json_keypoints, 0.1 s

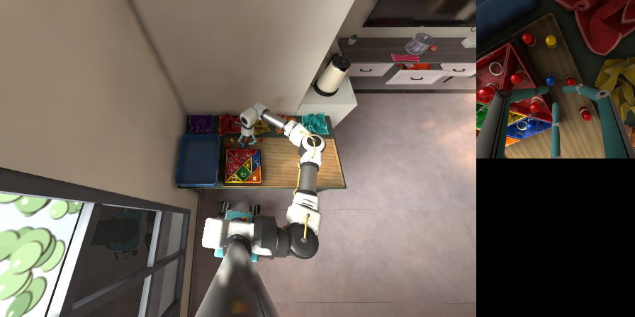R 601 4 806, -1 0 -100, 64 -77 -1, 34, tips 0 -24 199, 20 12 199, -20 12 199. Base. Camera 78 1 1830, 36 4 -93, 11 -99 0
{"arm": {"points": [602.4, 4.5, 925.8, 583.6, 25.4, 806.0, 618.4, -16.5, 805.6], "thumb": [0.0, -23.8, 199.0], "index": [20.3, 11.8, 199.3], "middle": [-20.4, 11.9, 199.4]}, "base": [0.0, 0.0, 0.000]}

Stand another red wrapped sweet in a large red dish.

{"arm": {"points": [637.9, 3.8, 910.3, 620.2, 24.8, 790.4, 654.8, -16.8, 790.2], "index": [20.4, 11.8, 199.2], "middle": [-20.5, 11.9, 199.3]}, "base": [0.1, -0.2, 0.000]}
